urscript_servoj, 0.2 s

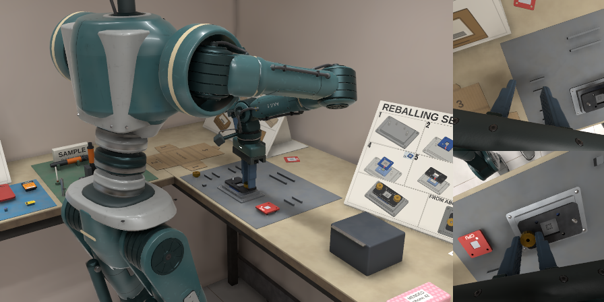R joints 78 24 -111 108 -108 70 -70, 352 -59 45, -1 -1 -100, 35 94 -1, 23. L joints 45 23 -45 94 -132 99 3, 501 115 115, 13 -13 -98, -69 -73 1, 40. Torso joints 477. Base. Camera -632 -934 638, 67 65 -35, 69 -72 -2
servoj([1.3650, 0.4126, -1.9329, 1.8810, -1.8915, 1.2250, -1.2279]) # right
rq_move(202) # right
servoj([0.7777, 0.4071, -0.7931, 1.6336, -2.3116, 1.7212, 0.0452]) # left
rq_move(162) # left
set_torso([0.477])
set_base([0.000, 0.000, 0.0000])

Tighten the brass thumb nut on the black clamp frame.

servoj([1.3154, 0.4199, -1.8786, 1.8751, -1.9198, 1.2726, -0.7719]) # right
rq_move(213) # right
servoj([0.7773, 0.4077, -0.7926, 1.6326, -2.3110, 1.7205, 0.0439]) # left
set_base([0.000, 0.000, 0.0003])
